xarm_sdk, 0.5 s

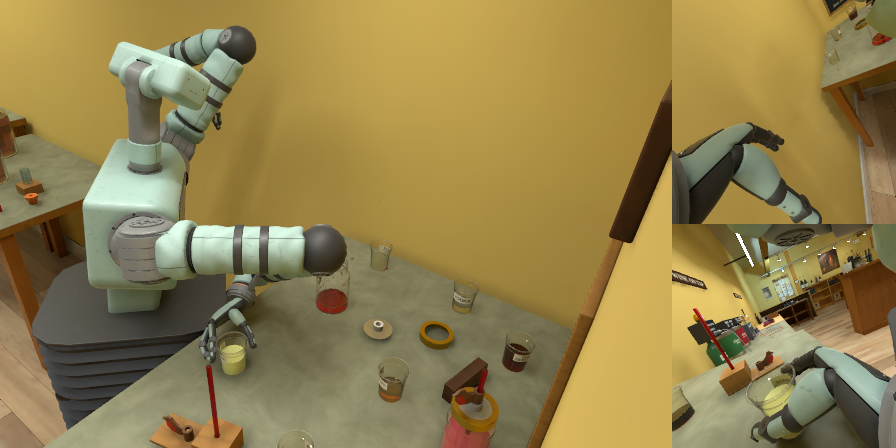R 202 -271 48, 24 -90 -36, -97 -26 0, 68, tips 13 -2 105, 17 79 107, 4 80 105. L 131 434 260, 0 0 -100, -100 0 0, 81, tips 13 10 103, 18 -89 104, 3 -89 105. Camera 240 -990 759, 19 84 -51, 98 -19 5
right.set_servo_cartesian([202.1, -270.9, 47.5, 179.8, -69.2, -74.7])
right.set_gripper_position(722)
right.move_thumb(12.9, -1.5, 104.8)
right.move_index(17.1, 79.2, 107.0)
right.move_middle(3.7, 79.8, 105.2)
left.set_servo_cartesian([131.3, 434.1, 260.0, 179.9, -0.1, -90.0])
left.set_gripper_position(850)
left.move_thumb(12.7, 10.3, 103.3)
left.move_index(17.8, -89.0, 104.3)
left.move_middle(3.4, -89.5, 105.3)

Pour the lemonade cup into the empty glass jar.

right.set_servo_cartesian([202.7, -272.2, 46.2, 180.2, -69.1, -74.9])
right.set_gripper_position(717)
right.move_thumb(12.9, -1.2, 104.7)
right.move_index(17.4, 82.2, 105.6)
right.move_middle(2.7, 79.8, 105.1)
left.set_servo_cartesian([131.3, 434.4, 259.8, 179.8, -0.1, -90.1])
